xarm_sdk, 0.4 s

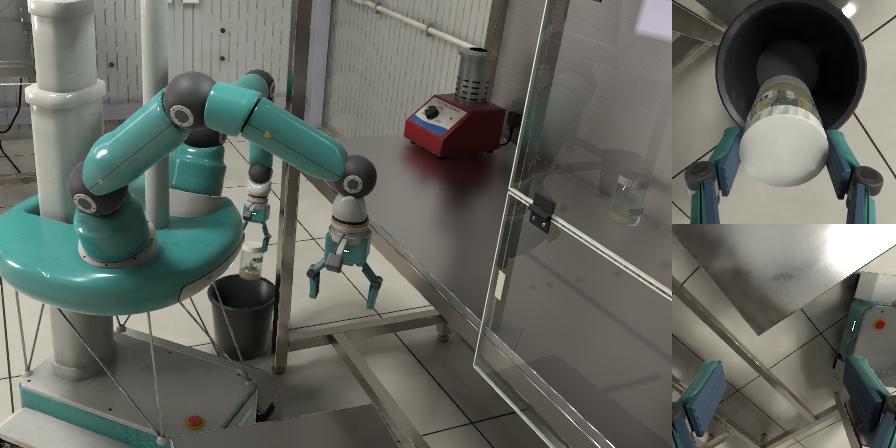R 568 -200 727, 0 0 -100, -99 -14 0, 90. L 24 563 344, 2 -18 -98, -99 -11 0, 63. Camera 911 -1287 1414, -29 86 -43, 93 36 9
right.set_servo_cartesian([568.1, -200.1, 727.0, -179.8, -0.1, -81.8])
right.set_gripper_position(796)
left.set_servo_cartesian([24.5, 563.3, 344.4, -179.9, -10.2, -83.5])
left.set_gripper_position(560)

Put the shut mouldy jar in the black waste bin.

right.set_servo_cartesian([568.1, -200.2, 726.5, -179.8, -0.1, -81.8])
left.set_servo_cartesian([21.4, 560.3, 287.3, -180.0, -9.7, -84.0])
left.set_gripper_position(397)
